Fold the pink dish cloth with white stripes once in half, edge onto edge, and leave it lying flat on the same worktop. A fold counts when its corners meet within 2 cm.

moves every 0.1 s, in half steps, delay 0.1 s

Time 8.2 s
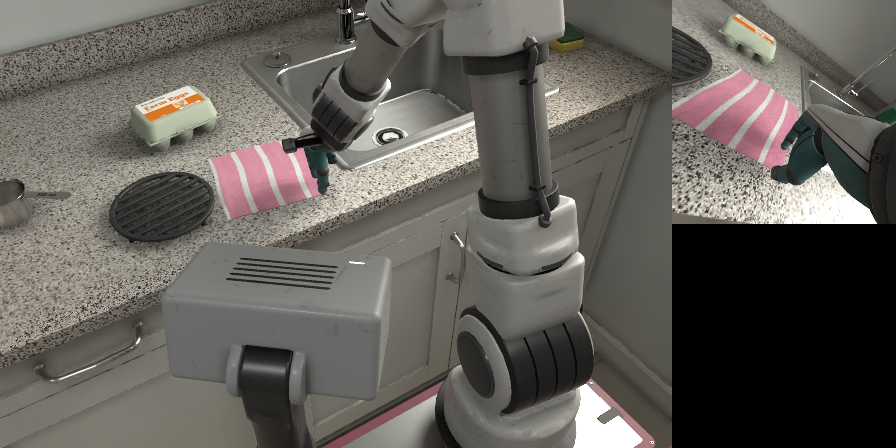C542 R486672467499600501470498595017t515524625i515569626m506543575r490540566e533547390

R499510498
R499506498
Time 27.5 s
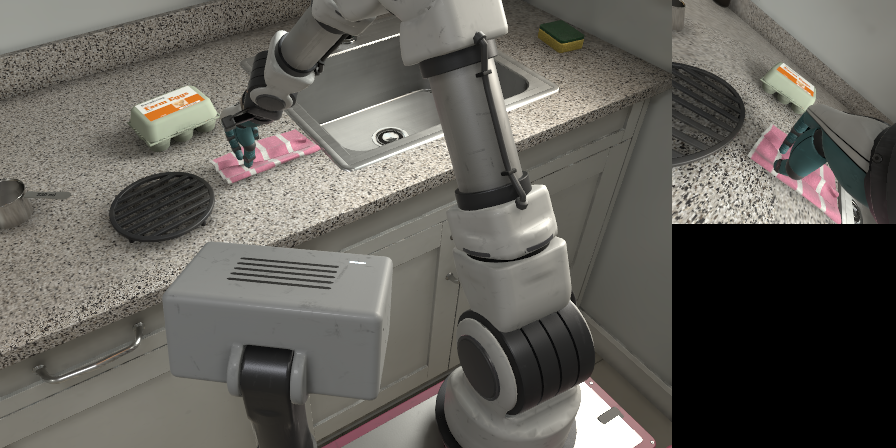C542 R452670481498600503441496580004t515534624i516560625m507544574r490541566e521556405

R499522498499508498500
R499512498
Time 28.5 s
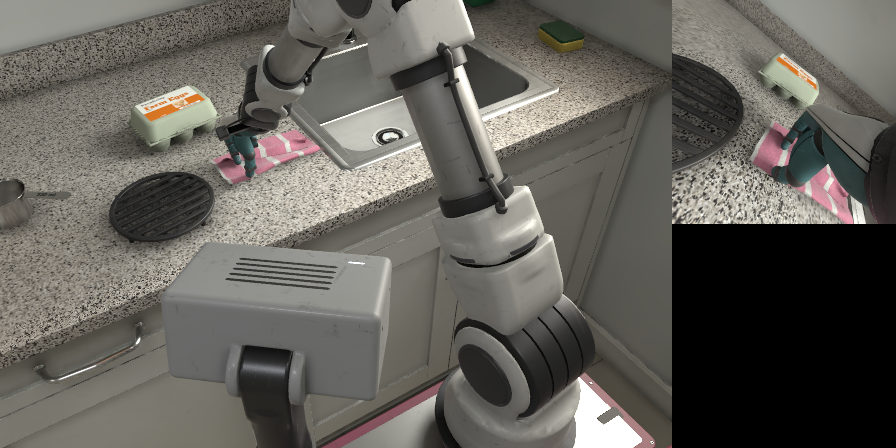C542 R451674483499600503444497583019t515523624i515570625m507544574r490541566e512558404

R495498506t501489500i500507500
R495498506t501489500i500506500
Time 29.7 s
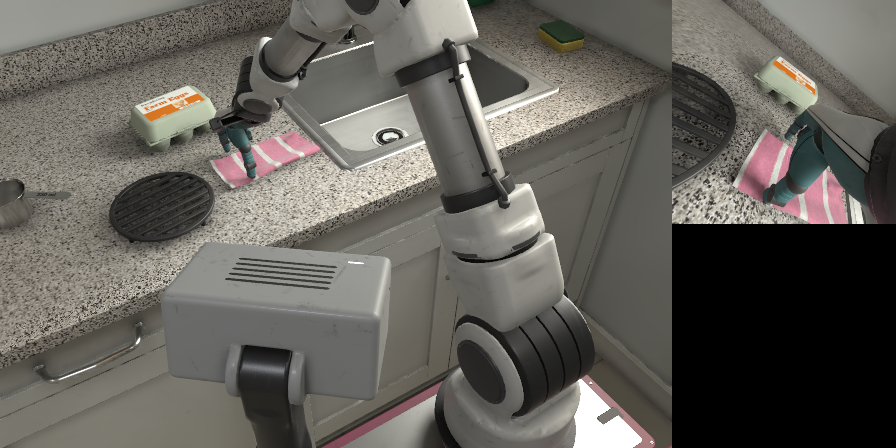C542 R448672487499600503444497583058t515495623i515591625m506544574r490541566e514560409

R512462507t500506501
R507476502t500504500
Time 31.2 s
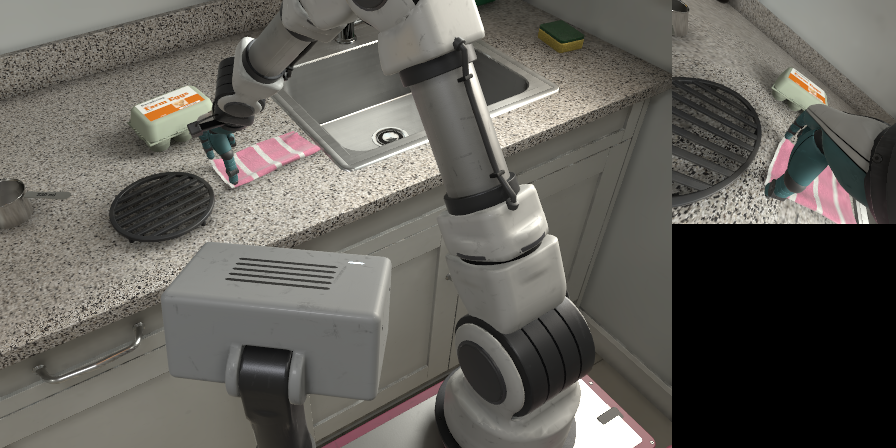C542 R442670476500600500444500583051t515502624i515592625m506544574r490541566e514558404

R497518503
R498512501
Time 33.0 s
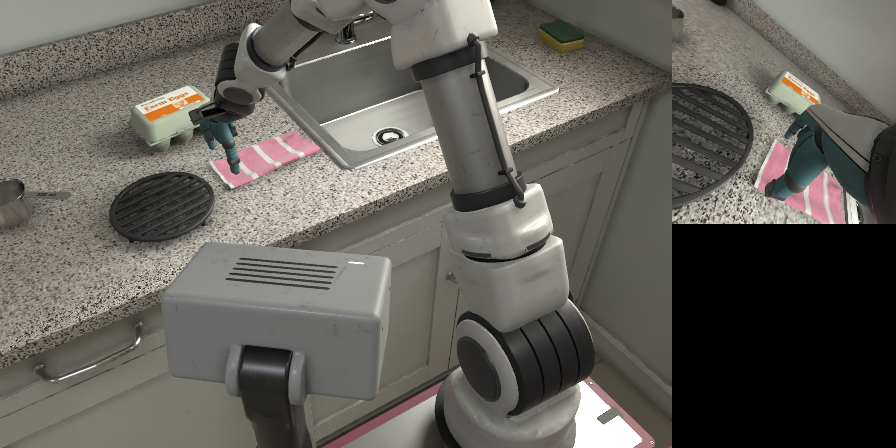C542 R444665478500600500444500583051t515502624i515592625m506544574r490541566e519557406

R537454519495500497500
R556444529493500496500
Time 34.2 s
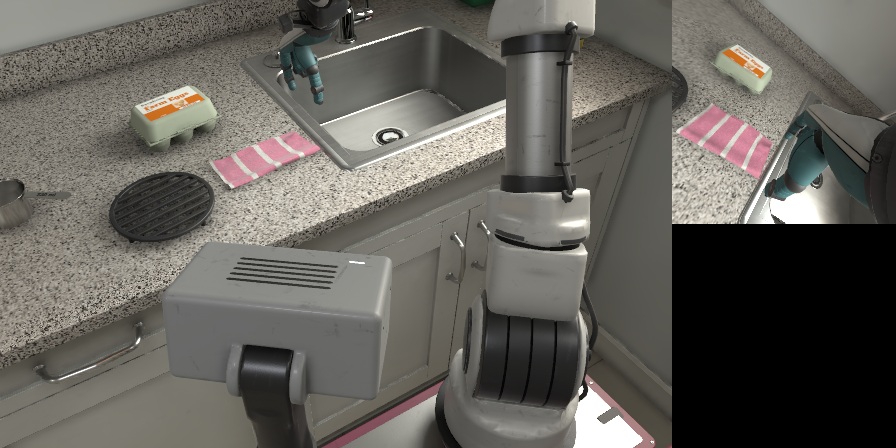C542 R482646500509599486444516582051t515502624i515592625m506544574r490541566e551558415

R506496500
R499496496
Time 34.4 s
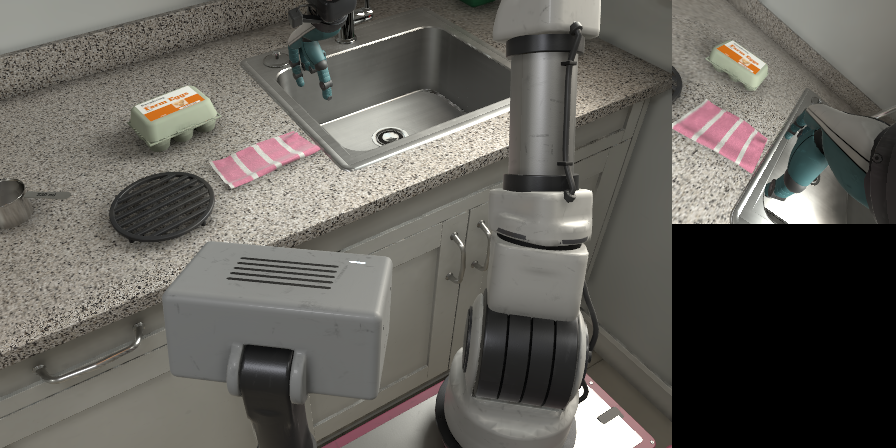C542 R485645501509599486445517582051t515502624i515592625m506544574r490541566e552558415

hold
hold
hold
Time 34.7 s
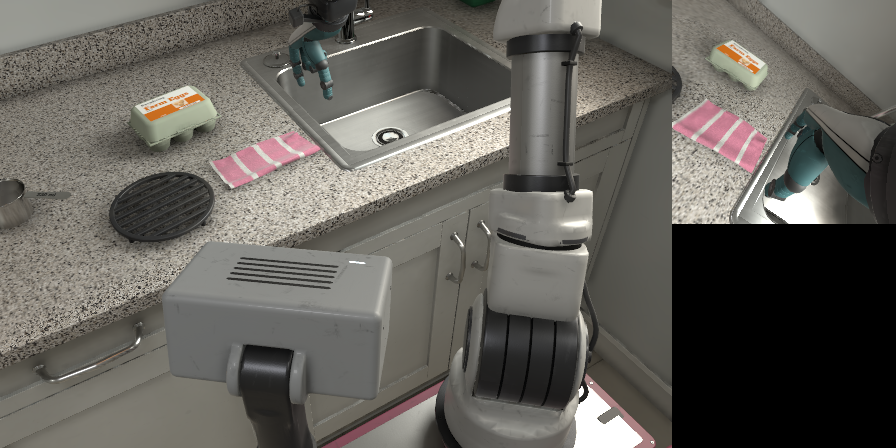C542 R485645501509599486445517582051t515502624i515592625m506544574r490541566e553558415

hold
R497496497
hold
R499496496
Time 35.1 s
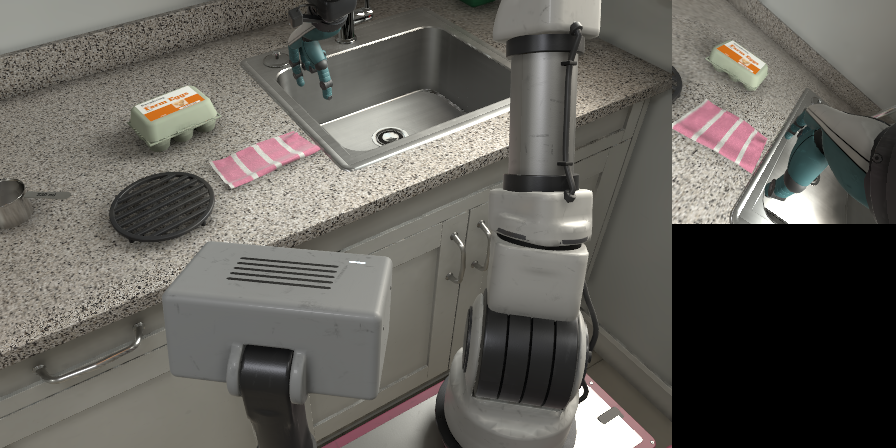C542 R485645501509599486445517581051t515502624i515592625m506544574r490541566e552558415

hold
hold
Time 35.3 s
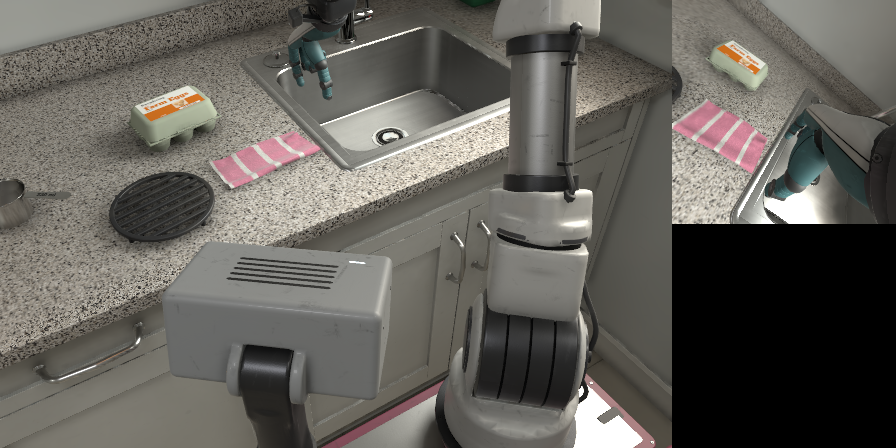C542 R485645501509599486445517582051t515502624i515592625m506544574r490541566e552558415

hold
hold
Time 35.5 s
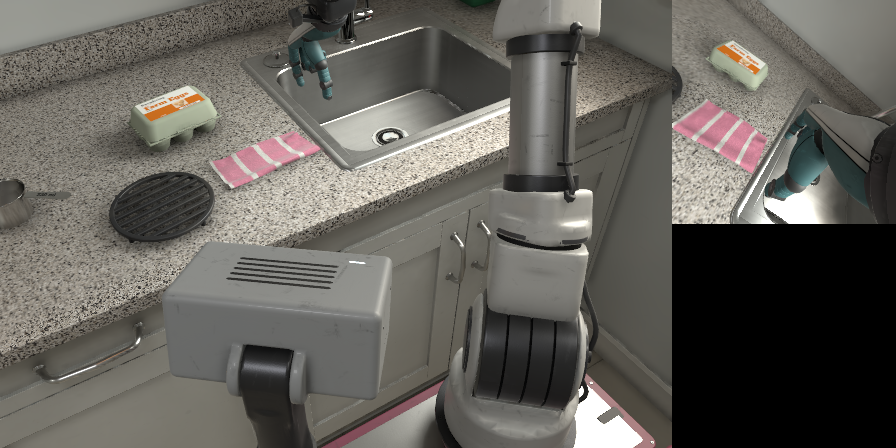C542 R485645501509599486445517582051t515502624i515592625m506544574r490541566e552558415

hold
hold
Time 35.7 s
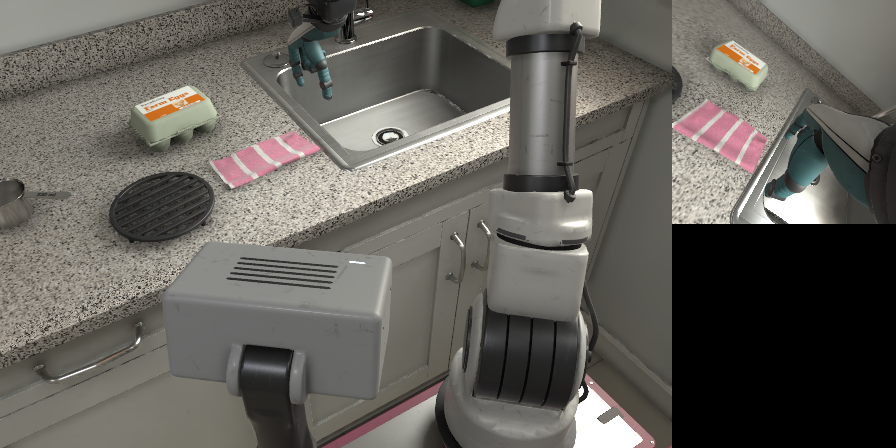C542 R485645501509599486445517582051t515502624i515592625m506544574r490541566e552558415

hold
hold
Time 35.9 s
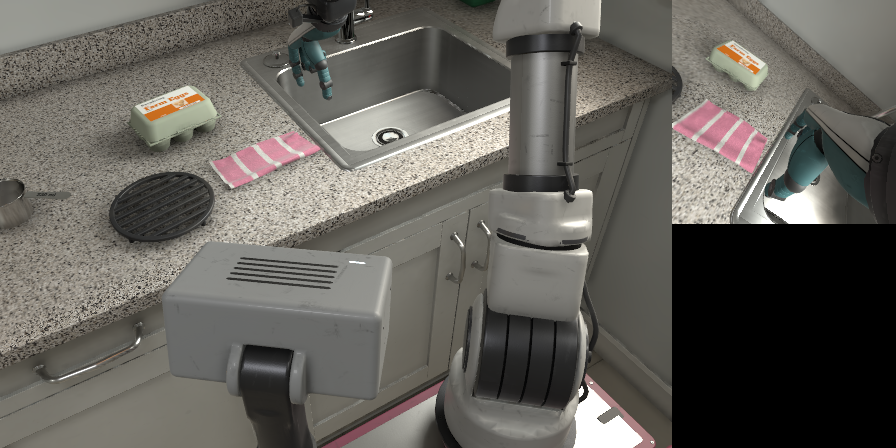C542 R485645501509599486445517582051t515502624i515592625m506544574r490541566e552558415

done
